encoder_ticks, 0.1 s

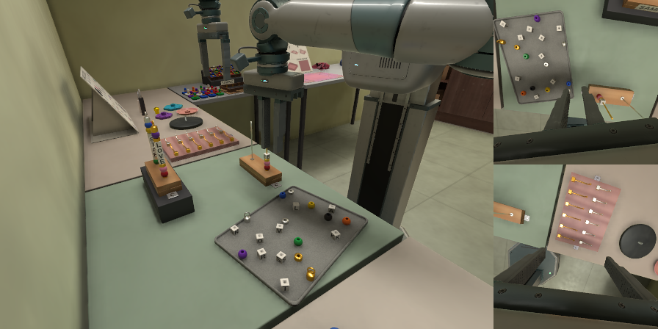R joints -19 126 14 121 116 -67 37, 459 -421 254, 0 0 -100, 0 -100 0, 128. L joints 87 17 -84 96 -92 95 -93, 587 7 153, 0 0 -100, 13 -99 0, 26. Torso joints 689. Base. Camera 970 408 400, -53 -70 -47, -78 62 -4
1831,3476,2209,3429,3366,1291,2463,128,3036,2240,1090,3145,997,3129,990,26,689,0,0,2048

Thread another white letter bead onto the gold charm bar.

1831,3476,2209,3429,3366,1291,2463,128,3008,2292,1079,3105,967,3104,1039,26,689,0,0,2048
